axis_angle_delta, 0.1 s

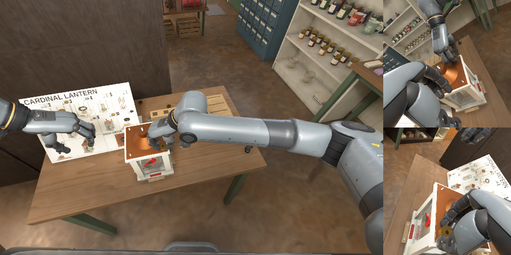R 446 108 1065, -1 0 -100, 15 99 -1, 16, tips 17 30 123, 25 62 125, 6 63 124, -13 40 59. L 385 329 1169, 0 1 -100, -50 87 1, 45, tips 17 -16 123, 26 -77 125, 6 -77 125, -13 -40 66. Base. Head 1 53. Camera 124 1 1600, 61 1 -80, 2 -100 0

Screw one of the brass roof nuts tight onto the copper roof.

right position: 0.1 0.1 -0.1; rotation: 0.00 -0.02 -1.00 27.0; gripper: 0.1; thumb: 0.1 1.5 -0.5; index: -0.1 -0.8 -0.3; middle: 0.0 -0.7 -0.3; ring: 0.0 0.1 -0.2
left position: 0.1 0.0 -0.1; thumb: 0.0 0.0 0.0; index: 0.1 0.0 0.0; middle: 0.0 0.0 0.0; ring: 0.0 0.0 0.0
base: 0.0 0.0 0.0
